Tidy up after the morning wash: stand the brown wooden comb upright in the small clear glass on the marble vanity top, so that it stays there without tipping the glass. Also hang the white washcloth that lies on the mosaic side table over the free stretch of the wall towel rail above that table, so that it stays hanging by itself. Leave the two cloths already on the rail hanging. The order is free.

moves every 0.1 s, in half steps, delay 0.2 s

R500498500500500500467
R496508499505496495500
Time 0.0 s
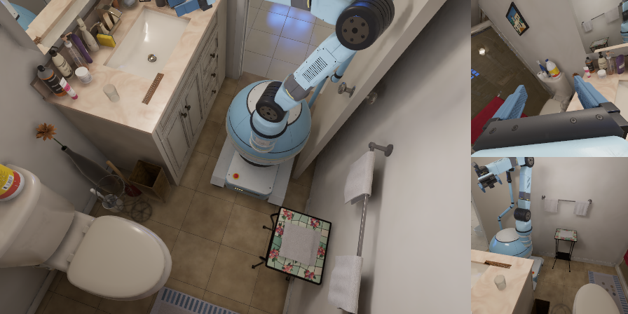C566 R461651446412516456463536586094e595620402

R488526499513492489500
R478542498521486483500
R474550495524484479500
R473554493526482478500
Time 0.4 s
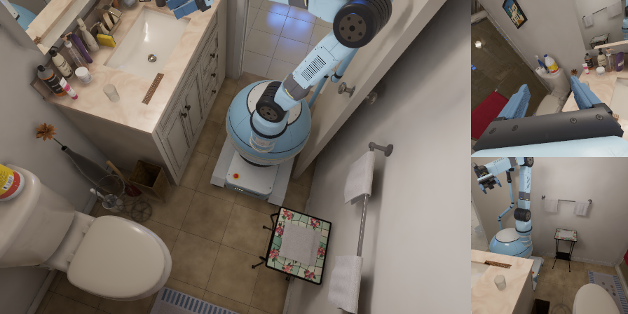C566 R458656446416526453461531587073e591619405

R471556490528482479500
R469558492529482477500
R470558490529482477500
R468558487528482479500
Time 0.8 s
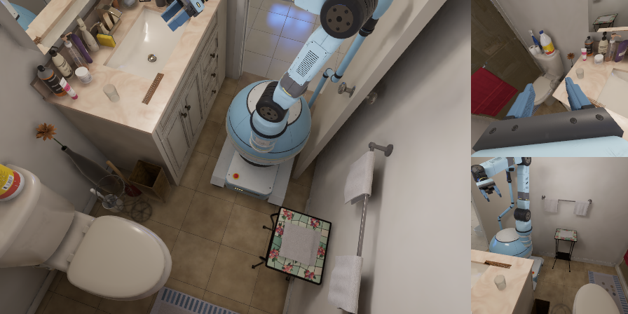C566 R452668444428549450453520586061e582616410

R467560485528482479500
R467560485528484479500
R465560483528482479500
R465558483528482480500
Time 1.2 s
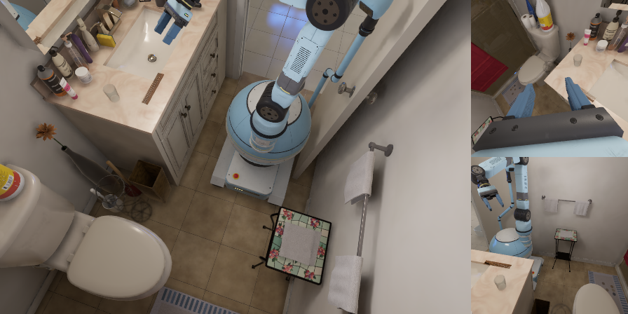C566 R445682441444569454445511583061e571614415

R463560482528482479500
R466560481530484479500
R464560480530484481500
R466558481530482481500
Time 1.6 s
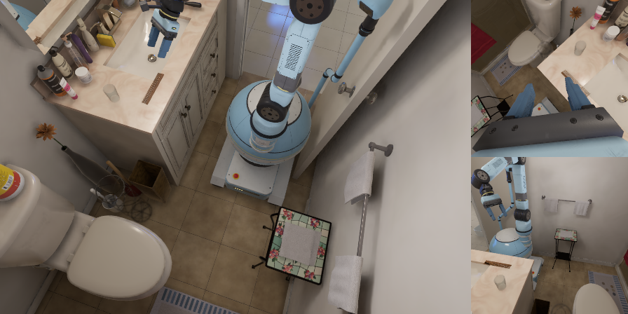C566 R438695437461585464435503576061e559614419

R463560482530482481500
R463560482530484481500
R464558480532484481500
R466558481532484481500
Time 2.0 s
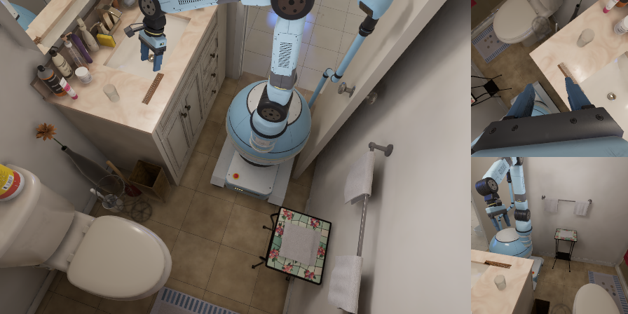C566 R430708434478595480426497567061e545614423

R467556483532484481500e422514513
R469556486532486480500
R468554487532486481500
R471554486532486481500
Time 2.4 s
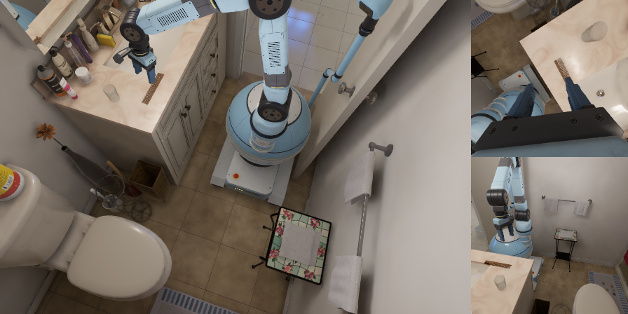C566 R423720430493600501418493557061e529618425

R475550491532486481500
R477548492532486481500
R480546497532486481500
R485544500532488481500
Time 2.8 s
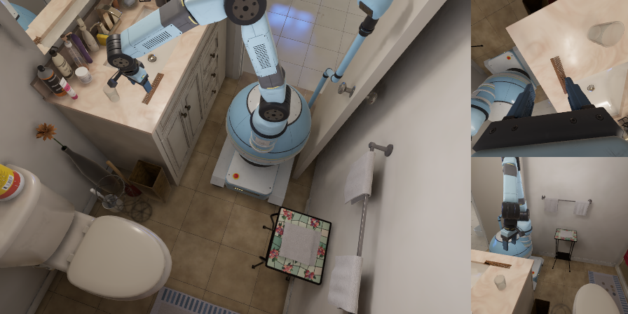C566 R417731428505597524412493547061e512623423

R488540505534488482500
R496536509534488480500
R500532515532488480500e443532479
R504524518529490483500e453528483
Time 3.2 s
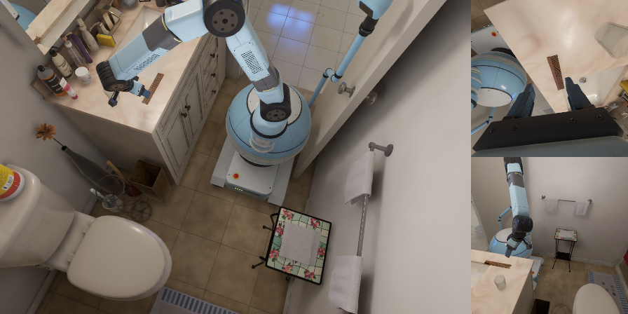C566 R415740429515587547407496537061e498630417

R505518520527492484500
R507510514519494491500
R504504507
R501498502502500499500
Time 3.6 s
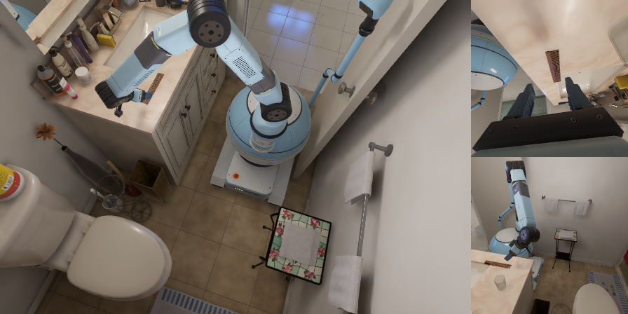C566 R415745432520575563405500531061e491634414

hold
hold
R499510512
R497532528
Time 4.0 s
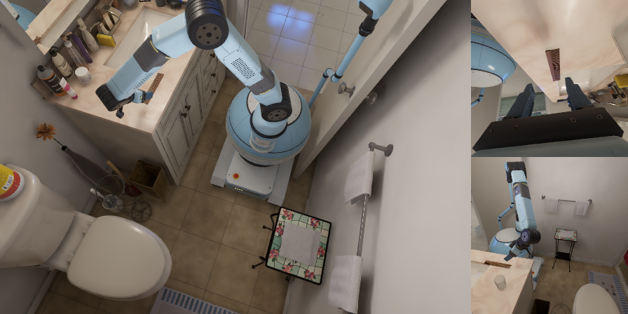C566 R416745432521574564405500531061e490635413

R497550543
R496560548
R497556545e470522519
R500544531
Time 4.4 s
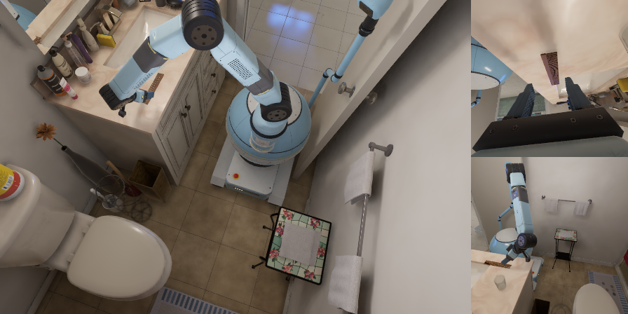C566 R415755440521574564405500531061e485638415

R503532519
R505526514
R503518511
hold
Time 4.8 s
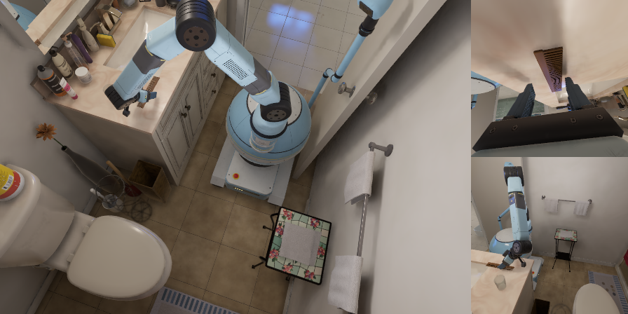C566 R415763445521574564405500531061e481641417

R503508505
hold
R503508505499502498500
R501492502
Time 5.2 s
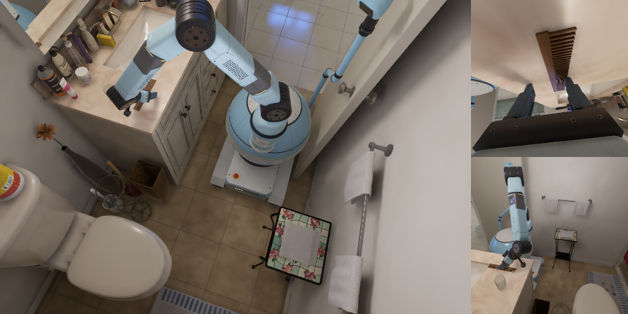C566 R415763445519574564405499530061e482641417

R498470499
R482462481
R462476457e484512490
R457500451
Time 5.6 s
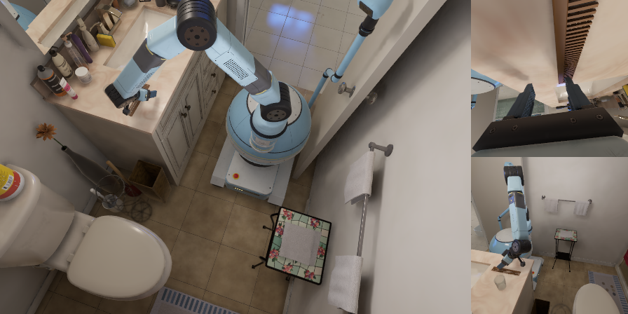C566 R414758444521574564405500531061e483640417

R471518470
R485526486
R495528497
R498518499
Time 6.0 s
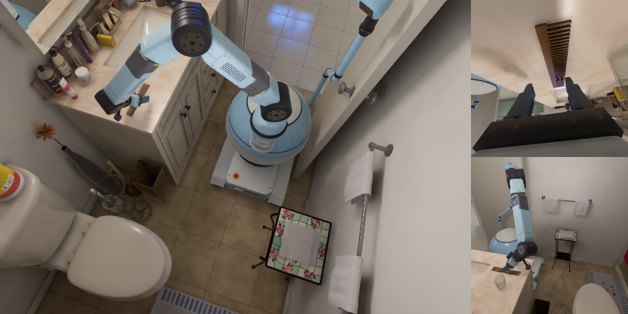C566 R407761437521574564405500531061e477645414

hold
R502508501
hold
hold
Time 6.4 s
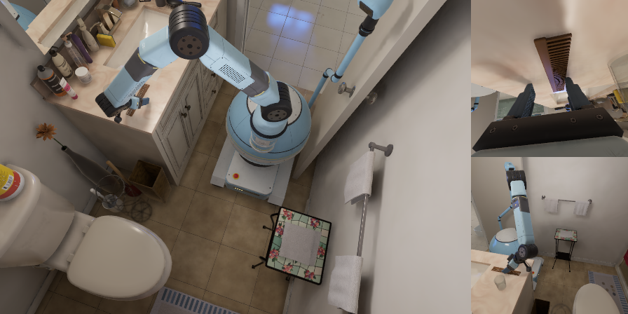C566 R407763437521574564405499531061e476645413

R496492499
R489468495
R480468491
R474496487e483514502
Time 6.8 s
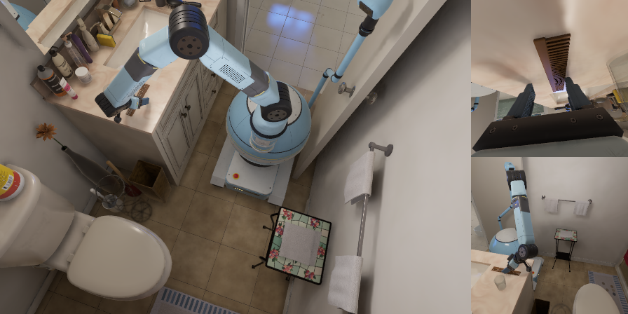C566 R406762436521574564405499531061e477645413

R478522488
R489528495500502500500
R497520497
R500510500
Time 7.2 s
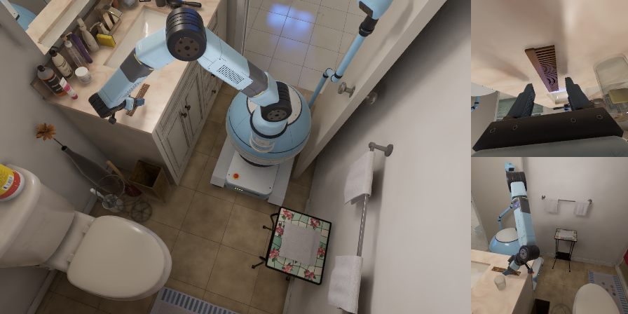C566 R402763434521574564405500532061e473648413

hold
hold
R499478496
R495458486
R493472480
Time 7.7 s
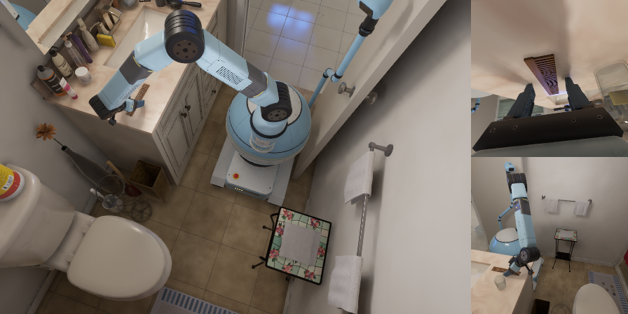C566 R402764434521574564405500532061e473648412

R490506477
R492524483e482518497
R498526493
R500518500
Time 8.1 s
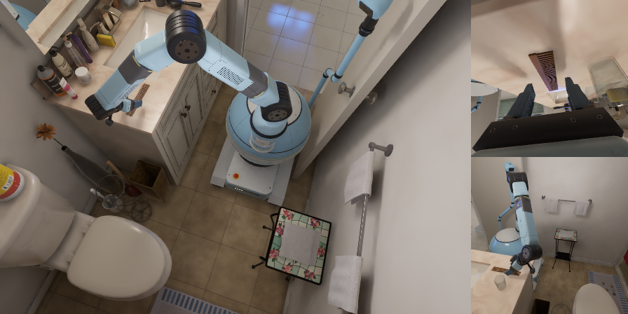C566 R400761429521574563405500532061e473649411

R500506500
hold
hold
R500502500498500499460
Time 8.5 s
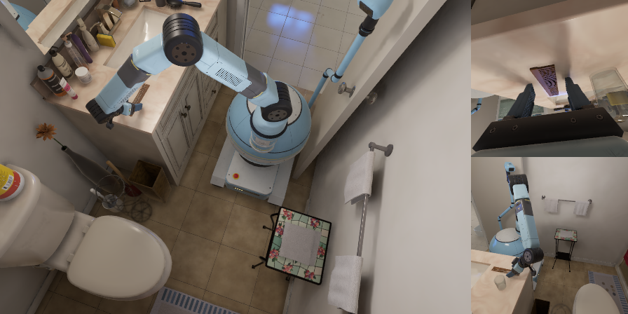C566 R400764429521574564405500532061e472650411

R500502500498500499460
R500502500500500500460
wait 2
R500502500498500499460
R502502499498500499460
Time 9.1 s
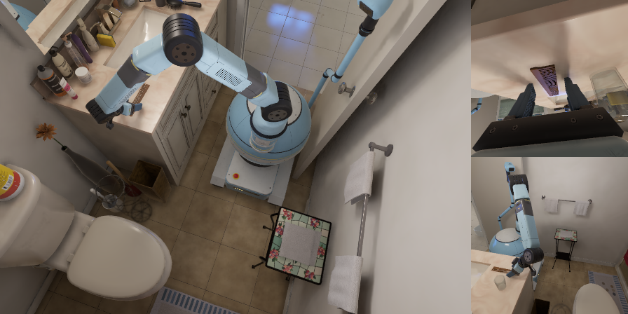C566 R399764429522574564405500532049e471650411

R504502501500500500460
hold
R502502501
hold
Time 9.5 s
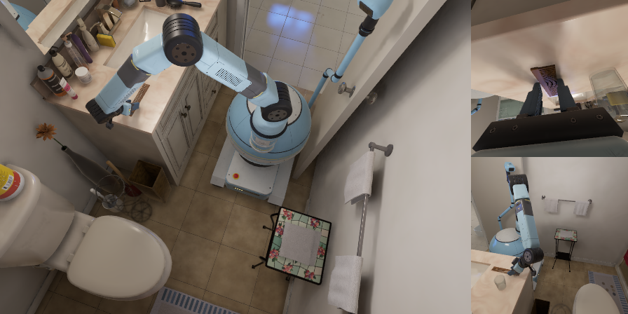C566 R400764429521574564405500532031e472650411

hold
R500472500
R499440502498500501500
R495414503490504508500e542460521
R490412506484508512500e547456533
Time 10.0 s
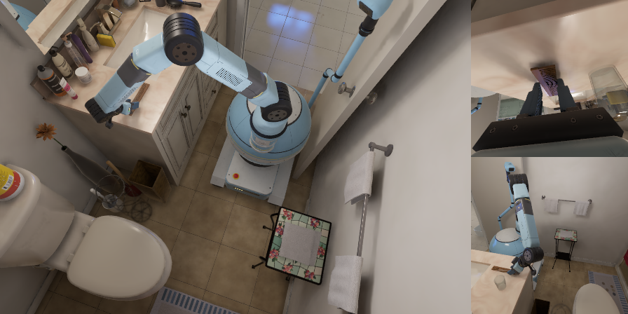C566 R400758429521575563405500532031e474648411

R485418509478510519500
R483430508474512522500
R483436508472512521500
R481438508474512522500
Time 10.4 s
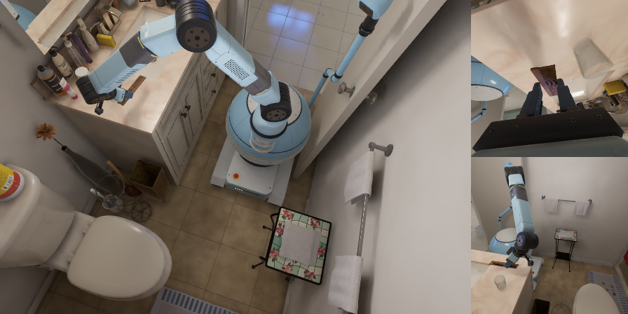C566 R397742430515585550408493539031e485639418

R481440508474514522500
R481440508474514522500
R481444508473512524500
R480448505473512524500e539480533
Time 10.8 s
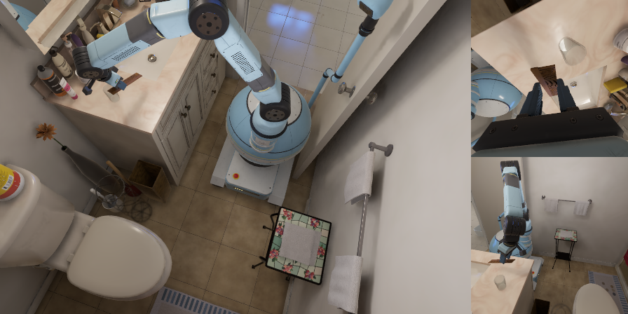C566 R393729432505595531414488550031e493633423

R482456506472512521500
R481462508472512521500
R482466506473512524500
R482472506473512524500
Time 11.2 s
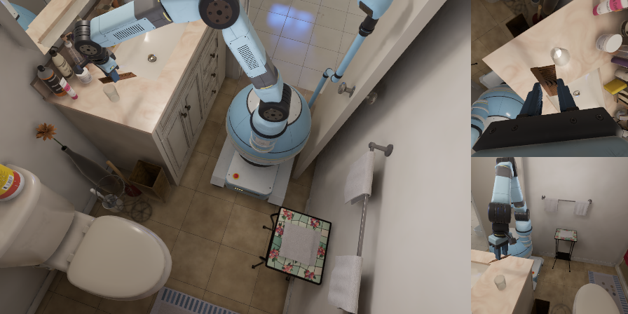C566 R389720433491599512421485560031e501629429

R482476506474512522500
R481480508474512522500
R482480506471512523500
R484484506471512523500
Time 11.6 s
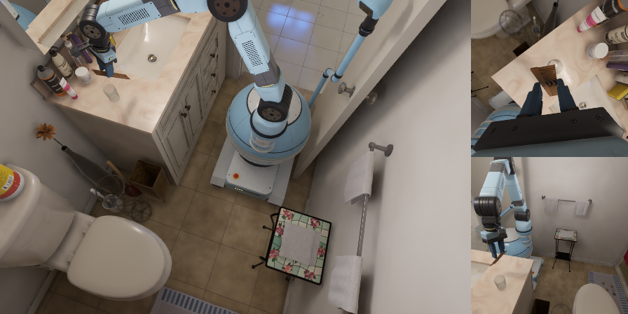C566 R385715434475597494429486569031e506626434

R483488508474514522500
R482488506474514522500
R482488506473512524500e518498534
R481488508473512524500
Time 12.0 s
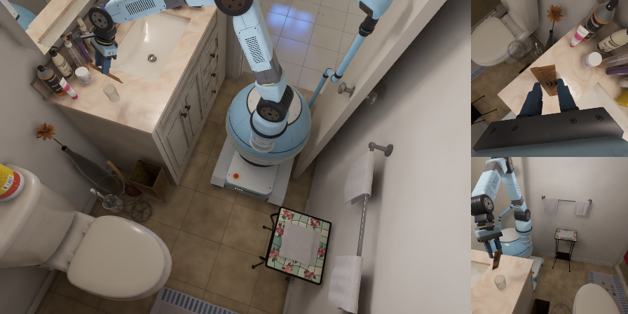C566 R382713435458588479439490578031e511625438

R483488508474512522500
R484488506474512522500
R485488509476512521500
R490490508479508515500
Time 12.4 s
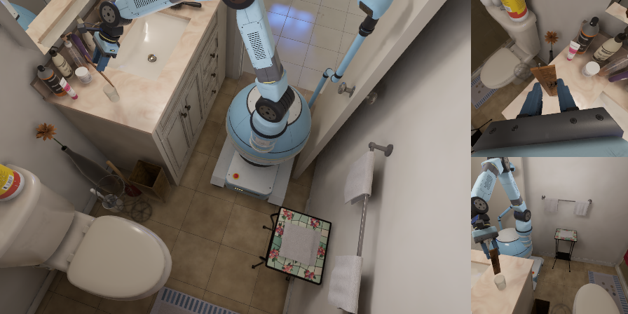C566 R378710437442575468447496585031e514625445

R493494504489504510500
hold
hold
hold
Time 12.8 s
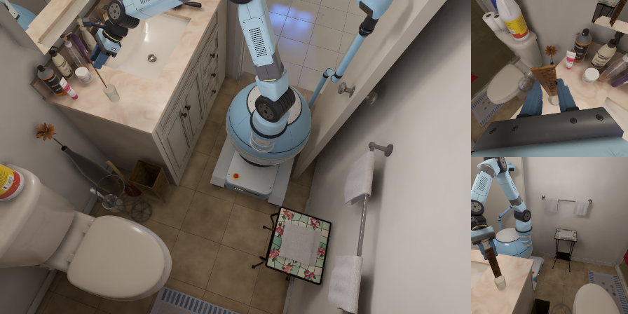C566 R376709437435567464451500587031e516626450

hold
hold
R502496501
hold
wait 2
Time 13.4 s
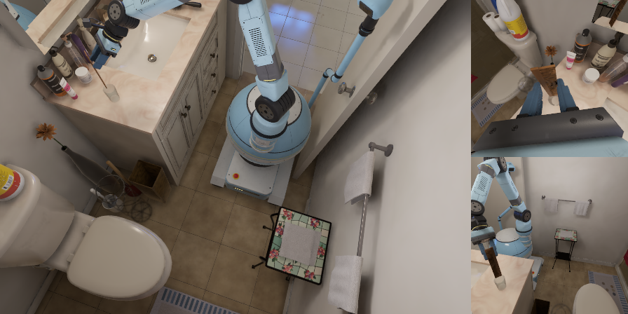C566 R376709438435567464451500587031e516625450

R501512502
R505530503
R503546503
R502552501e484516529
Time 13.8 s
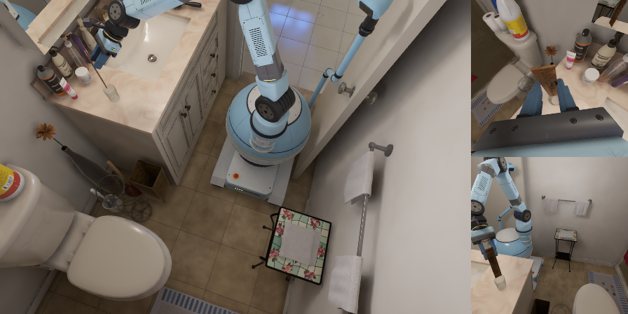C566 R377711438436567464451500587031e515626451

R497554497501500496500e477518523
R495548497504500493500
R489542493504500491500
R489536495505500489500
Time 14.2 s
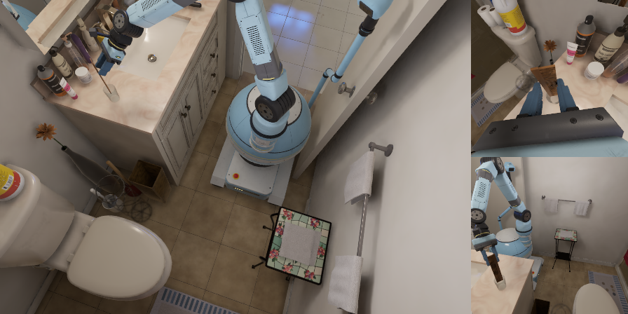C566 R377722438437568464451500587031e510629455

R487532493507500487500
R489528493507500487500
R493518496
hold
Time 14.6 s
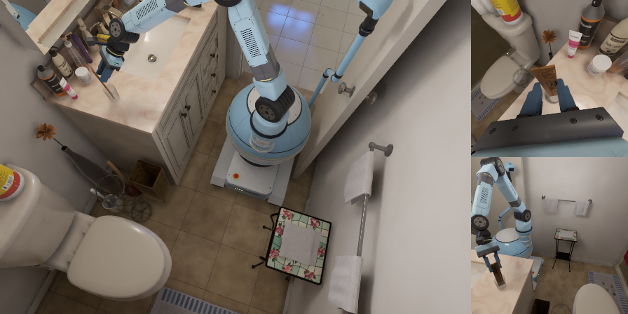C566 R374730436442575467450500587031e503631450

R500498500502500501500
hold
hold
R500498500500500500521
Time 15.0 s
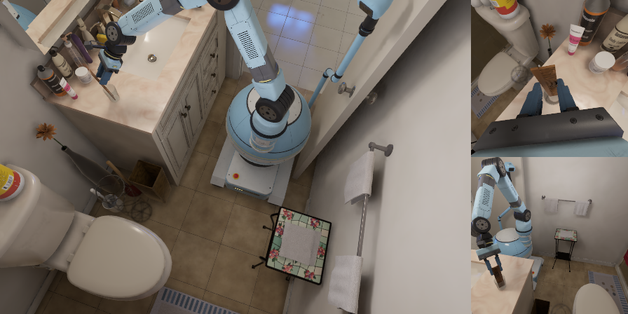C566 R374732436444577468450500587031e503632450

R500498500
hold
hold
hold
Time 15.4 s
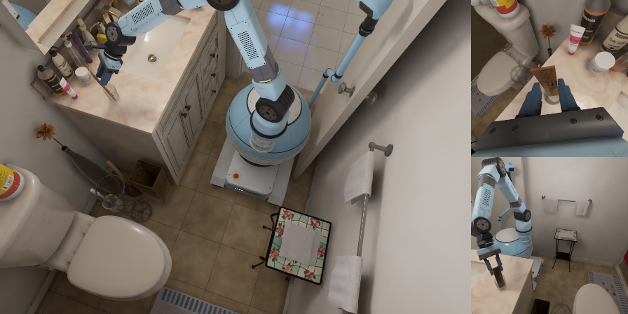C566 R374732436444577468450500587043e503632450

hold
hold
hold
R518472511
R538448520
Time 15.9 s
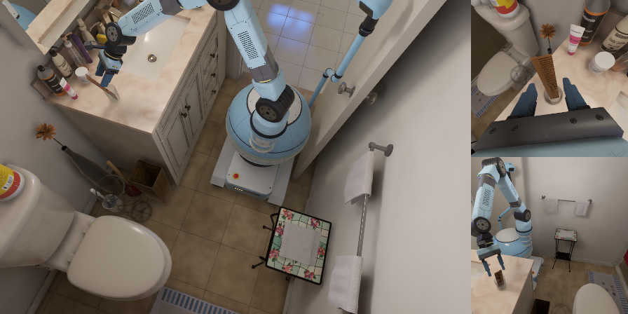C566 R374732436444577468450500587052e503632450

R558432532
R569434537
R585442537499498498500e583464483
R591462524499496496500e578468479
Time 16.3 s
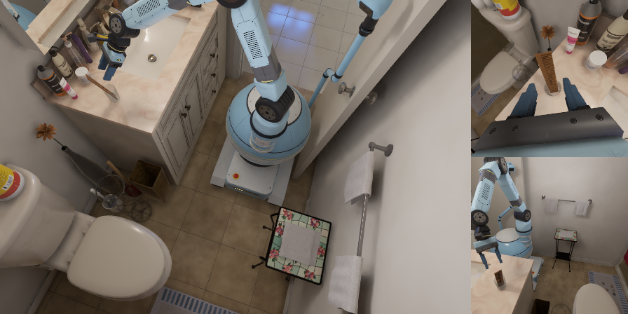C566 R382722441444576468450500587052e515625446

R585494483500490494500e559476474
R576520439500484492500e539484471
R566538416501480490500
R561542410501480490500
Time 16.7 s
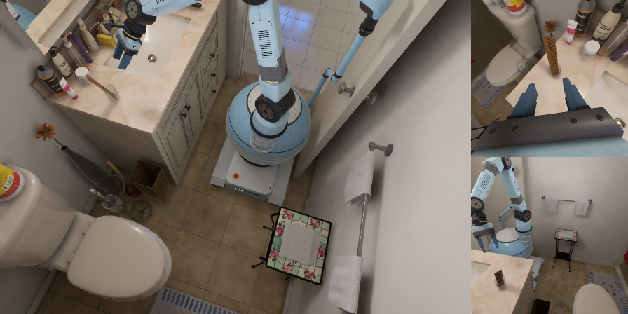C566 R400717441448578466446501584052e528619441

R557542408499482489500
R557540408499482489500
R557538409499482489500
R559536408498480491500
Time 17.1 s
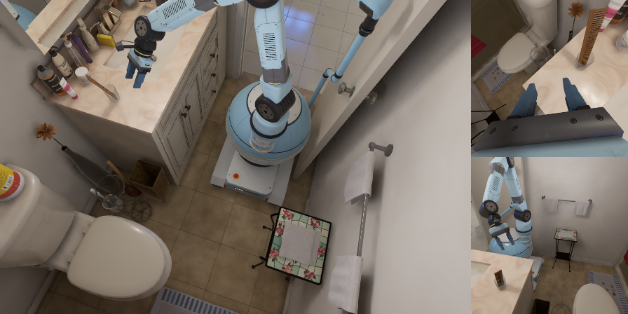C566 R413726423458581459436505577052e531618436

R559536408498482491500
R559536410500482492500e501498490
R559534410500482492500
R561532410498484491500
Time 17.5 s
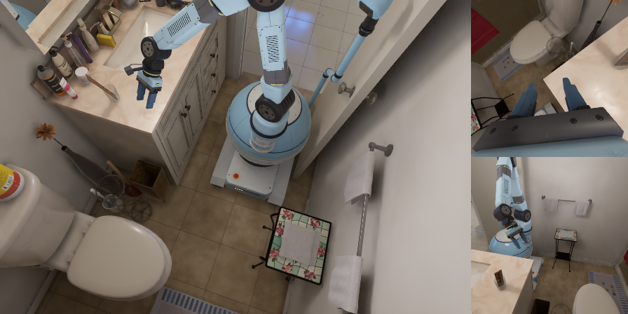C566 R425734403469583454427510567052e532617432

R562532407498484491500
R563532411498484491500
R562532413498484493500
R563530411498484493500e483504495
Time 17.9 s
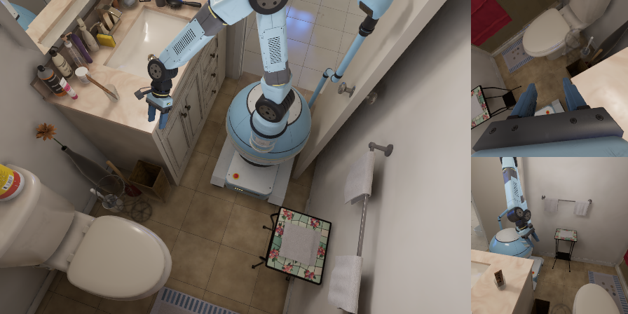C566 R438741384480585451420515558052e531617429

R563530411500484494500e480504497
R564528413500486494500
R566528414497488495500
R566528414497488495500
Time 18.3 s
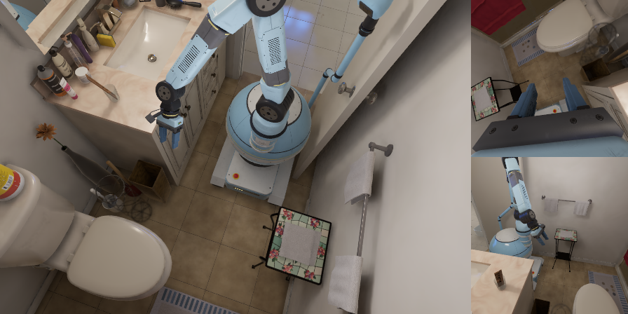C566 R452749365490585448415519549052e527618427

R567530416497488495500
R569528417499488498500e459512491
R571528419499488498500
R573528420499490498500
